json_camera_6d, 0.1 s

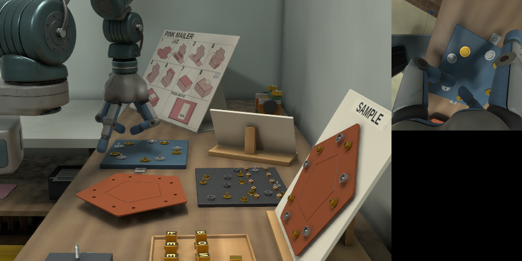R -162 20 1160, 1 97 26, 94 8 -33, 14, tips 0 -16 128, 122 0 140, 0 17 128, -121 0 141. Base. Camera 358, 0 -97 -26
{"arm": {"position": [-0.162, 0.020, 1.160], "rotation": [0.339, -0.247, 0.908, 0.941, 0.083, -0.329], "gripper": 0.014, "thumb": [0.000, -0.016, 0.128], "index": [0.122, 0.000, 0.140], "middle": [0.000, 0.017, 0.128], "ring": [-0.121, 0.000, 0.141]}, "base": [0.000, 0.000, 0.000]}

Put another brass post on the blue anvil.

{"arm": {"position": [-0.127, 0.024, 1.119], "rotation": [0.306, -0.241, 0.921, 0.952, 0.077, -0.296], "gripper": 0.014, "thumb": [0.000, -0.016, 0.128], "index": [0.123, 0.000, 0.138], "middle": [0.000, 0.017, 0.128], "ring": [-0.123, 0.000, 0.138]}, "base": [0.000, 0.000, 0.000]}
